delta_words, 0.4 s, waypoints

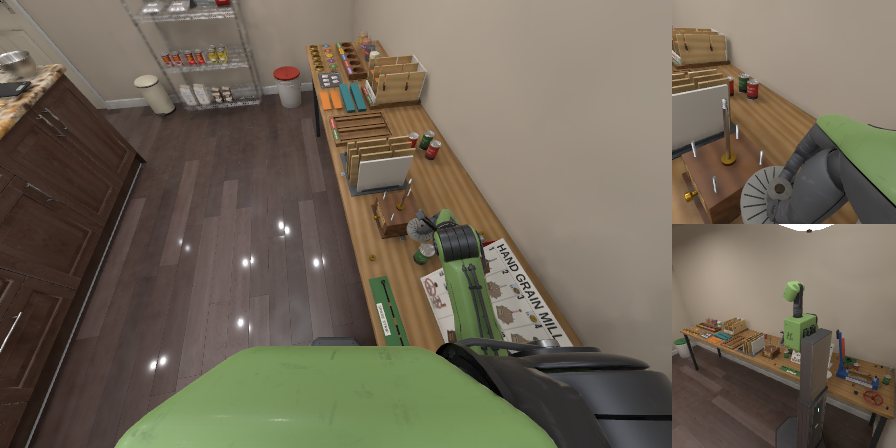R 259 567 346, -25 91 33, 76 -2 65, 10, tips 15 30 124, 15 64 125, 7 45 62, -11 44 55. Base. Head 0 58. Camera 804, 0 85 53, 100 0 0

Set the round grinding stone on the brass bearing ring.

R right 5 up 73 away 138 tipleft 1 close 10t502513496i502487496r500500500 B500500500
